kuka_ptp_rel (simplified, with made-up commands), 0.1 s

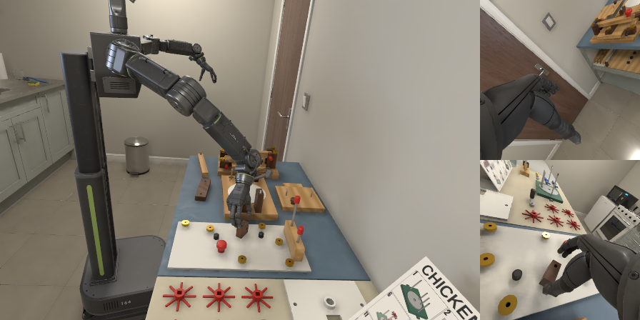R joints 74 55 -126 57 75 -69 162, 429 -596 931, 17 -20 -97, -76 -65 0, 64, tips 13 1 105, 20 78 105, 5 77 105, -8 34 55, -18 33 50. L joints 109 73 -116 60 129 -64 -58, 532 532 1203, 0 0 -100, -82 57 0, 81, tips 13 10 103, 18 -89 104, 3 -90 105, -11 -90 102, -24 -88 86. Torso joints 911. Base. Camera 137 -1272 1469, 32 85 -41, 94 -31 10

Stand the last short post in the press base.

R: PTP_REL {A1 -1.35, A2 -0.97, A3 0.35, A4 -1.84, A5 0.63, A6 0.64, A7 -0.31}
R: GRIP(59.5)
R: SET_thumb({thumb_x 0.0, thumb_y 2.4, thumb_z 0.0})
R: SET_index({index_x 0.0, index_y -2.5, index_z 0.0})
R: SET_middle({middle_x 0.0, middle_y -2.6, middle_z 0.0})
